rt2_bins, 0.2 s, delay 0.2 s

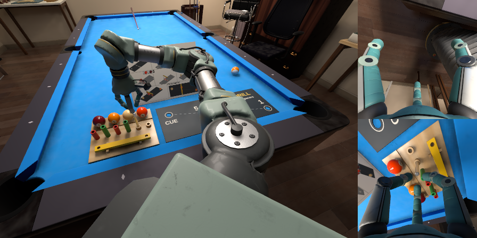R 457 -355 154, 0 0 -100, 21 98 0, 25, tips 0 -21 147, 18 10 146, -18 10 146. L 396 239 225, 0 0 -100, 0 -100 0, 142, tips 0 82 147, 71 -41 147, -71 -41 147. Base. Head -60 47. Camera 65 -70 556, 34 -59 -73, -87 -50 0

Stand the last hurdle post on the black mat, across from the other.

0 128 128 109 128 128 128 210 128 128 128 128 128 128 128 128 128 128 128 128 128 128 128 0 128 128 128 128 128 128 128 128 128 128 128 128 128 128
